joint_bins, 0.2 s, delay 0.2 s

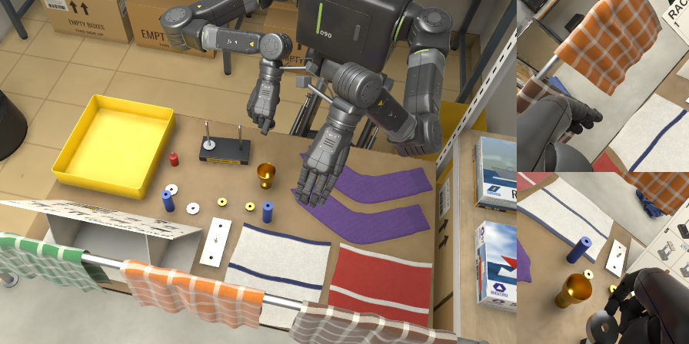R joints 80 35 -76 132 50 -96 77, 386 -60 163, 0 -1 -100, 97 22 0, 17, tips 17 24 106, 17 68 108, 7 45 65, -10 42 57, -22 41 52. L joints 82 18 -34 84 37 -111 32, 584 157 341, 0 0 -100, -100 0 0, 96, tips 15 12 123, 21 -106 124, 4 -106 125, -13 -107 122, -28 -104 102. Torso joints 292. Base. Camera 1099 304 1173, -47 -26 -84, -50 87 1

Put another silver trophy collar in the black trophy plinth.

125 151 133 122 145 157 85 5 128 128 128 128 128 128 128 128 128 128 128 128 128 128 128 128 128 128 128 128 128 128 255 128 128 128 128 128 128 128 128 128 128 128 128 128 128 128 128 128 128 128
